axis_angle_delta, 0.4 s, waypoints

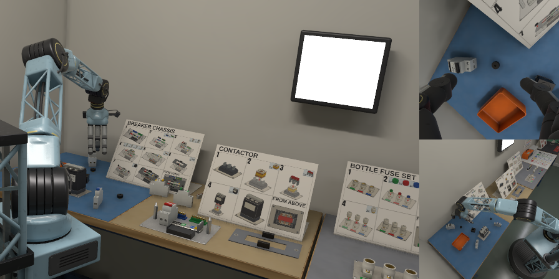R 668 655 171, 21 23 -95, -52 -80 -31, 104, tips 0 -65 176, 30 124 157, 0 63 178, -30 125 157. Base. Camera -426 -976 680, 74 63 -23, 66 -74 11

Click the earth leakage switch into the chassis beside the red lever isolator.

position: 5.2 12.2 -6.0; rotation: -0.20 0.48 0.86 7.1; gripper: 10.5; thumb: 0.0 0.1 0.0; index: 0.0 0.0 0.0; middle: 0.0 0.0 0.0; ring: 0.0 0.0 0.0
base: 0.0 0.0 0.0
